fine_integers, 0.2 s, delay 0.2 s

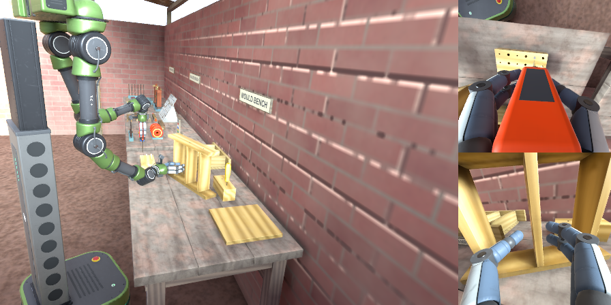R 548 -156 133, 99 -13 0, -13 -99 0, 36, tips 0 -27 145, 12 26 146, -12 26 147. L 551 300 205, 1 0 -100, 39 92 0, 35, tips 0 26 144, 12 -26 146, -12 -26 146. Base. Camera -316 -1448 745, 66 69 -31, 74 -67 8
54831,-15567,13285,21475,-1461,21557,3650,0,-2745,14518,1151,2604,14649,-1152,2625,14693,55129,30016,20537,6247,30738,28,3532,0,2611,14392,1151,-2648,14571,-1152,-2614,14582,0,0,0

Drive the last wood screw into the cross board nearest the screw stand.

54819,-15578,13283,21475,-1467,21561,3655,0,-2753,14513,1151,2612,14622,-1152,2637,14687,54992,30112,18761,6243,30744,21,2049,0,-602,12975,1151,34,13653,-1152,42,13658,0,0,0
